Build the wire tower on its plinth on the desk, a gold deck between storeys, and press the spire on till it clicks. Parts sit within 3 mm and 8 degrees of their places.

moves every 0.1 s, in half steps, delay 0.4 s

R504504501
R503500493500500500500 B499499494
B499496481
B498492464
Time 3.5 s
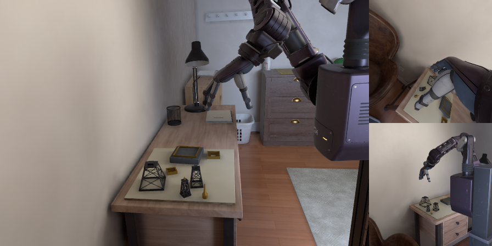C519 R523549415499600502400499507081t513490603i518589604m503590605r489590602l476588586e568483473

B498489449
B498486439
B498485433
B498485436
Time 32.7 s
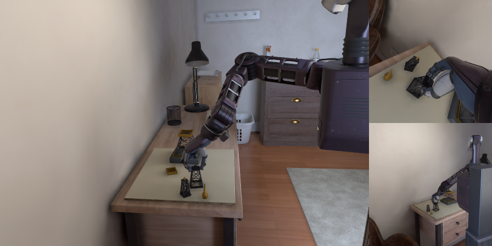C519 R503615464501600500400501496026t513519604i520558605m505558605r492534556l482533551e563540519

R507498503i499493498r500500497l501500498
R505490503t501518495i499491498m499491497l501501498
R503474508500502502500r500500498l501500498
R504456513500504502500r500500498l500500498e493470481
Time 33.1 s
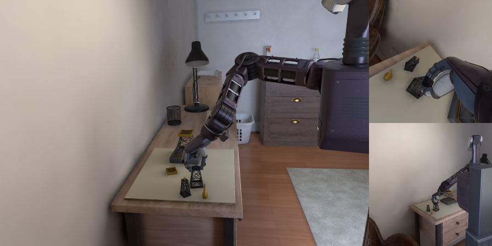C519 R503615464501600500400501496024t513520604i520557605m506557605r492534554l482533549e563540519

R503438530500506500500r500500498l500500498
R501426551500510500500
R496424570500512500500r500500498l500500498
R494428582500512500500
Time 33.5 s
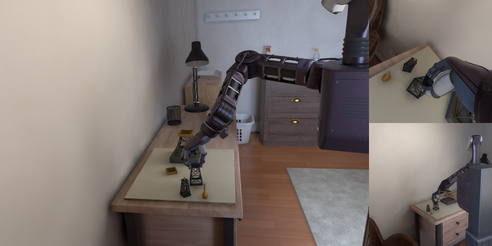C519 R503612465500600500400500497023t513521604i520557605m505556605r492534552l483533547e563538520

R493438590500510498500
R492444597500510500500r500501499l500501499
R493448601502512500500
R493452601502512500500
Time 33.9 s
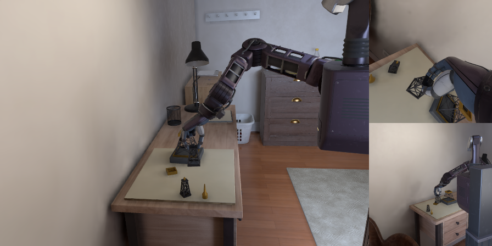C519 R501597475500600500400500503023t513521604i520557605m505556605r492533550l482533545e569528524

R491456603502512500500
R492462605500512500500r499501499l500501499
R492478597500512500500
R496500582500512500500e476516490
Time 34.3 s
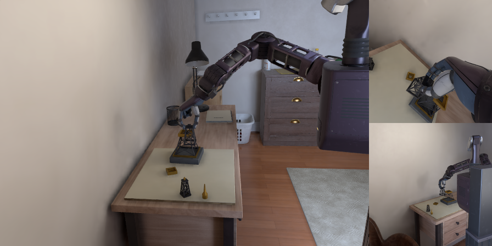C519 R499586494500600500401500511023t513521604i520557605m505556605r492534548l482534544e579523531

R498520557502510500500
R501526530502508502500
R504522511502506502500
R507514503
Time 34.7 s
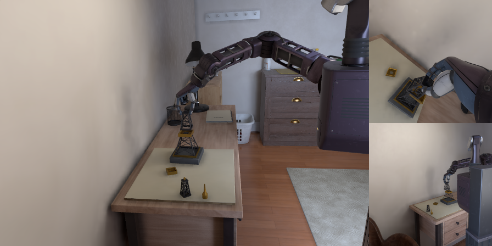C519 R496580513500600499402501519023t513521604i520557605m505556605r491535548l482535543e586523536

hold
hold
R506500501
hold
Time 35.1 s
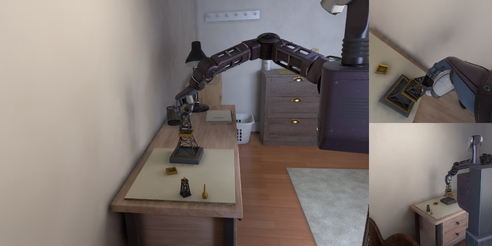C519 R495584519500600500403500523023t513521604i520557605m505556605r491535547l482535543e586524537

R506504501500498500500
R506508501500496500500
R506512501500496500500
R506510501
R506510501
R506510501
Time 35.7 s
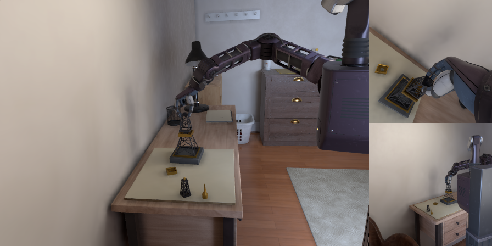C519 R495584518500600500403500523023t513521604i520557605m505556605r491535547l482535543e586525537

R507512503
R507512503
R507510503
R506508501
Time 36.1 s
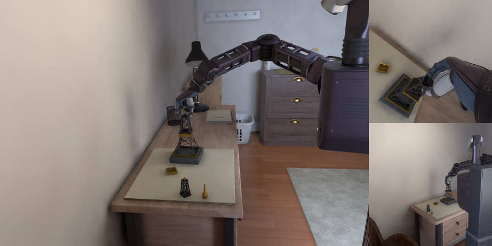C519 R495586518500600500402500521023t513521604i520557605m505556605r491535547l482535543e586526537

hold
Rt500517495r500501499
hold
hold
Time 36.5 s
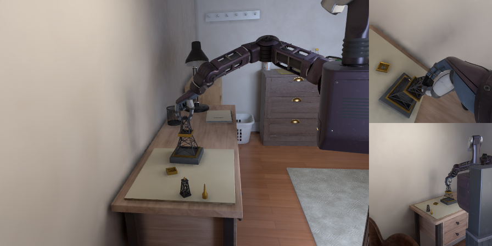C519 R495588518500600500402500521023t513521604i520557605m505556605r491535547l482535543e586527538

R505502503t500509498i500495499m500495498
Rt501500500i500499500m500499500r500499500
Rt500498500i500502500m500502500
Rt500496500i500505500m500505500
Rt500491500i500512500m500512500r500500501l500500501
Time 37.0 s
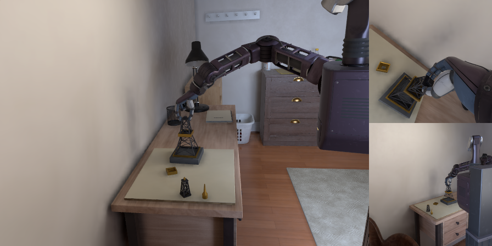C519 R495588518500600500402500521023t512521604i520557605m505556605r491536547l482535543e586527538

R506498501t501484500i500516500m500516500r500499505l501498503
R506486499t501488500i500512500r500499504l500498504
R505474495t500494500m500507500l500499502
R497468480t500499500m500502500r500500502l501498503
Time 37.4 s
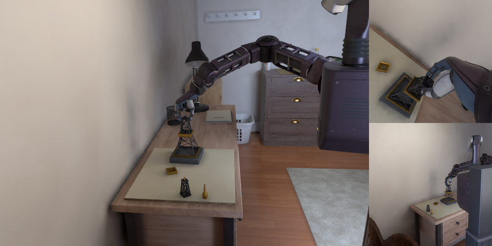C519 R495588519500600500402500521030t512517604i520560605m505560605r491535547l482535543e586527538

R487474462l501499502
R476502441502494500500r500500502l501499502
R470538430504486499500r500500502l500500501
R469564428506480499500l500500501
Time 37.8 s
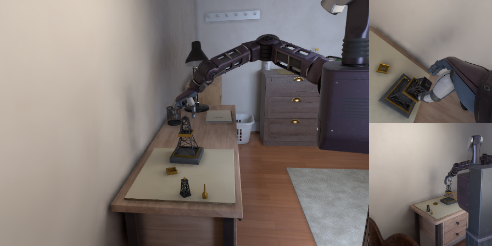C519 R495585518500600500402500521056t513505604i520573605m505574605r492534551l481533546e586526537

R472576430506476501500r500500502
R475582435508474501500r500500502l500500501
R478586443508472501500l500501501
R483590450508472501500
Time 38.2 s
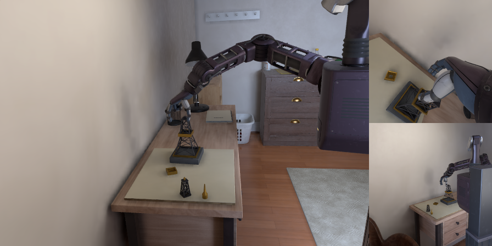C519 R489587506501600502401500516056t513505604i520573605m505574605r492534553l482532548e579525532

R489594459508472501500
R495588470509472503500
R501576484507474503500
R507556491506478501500
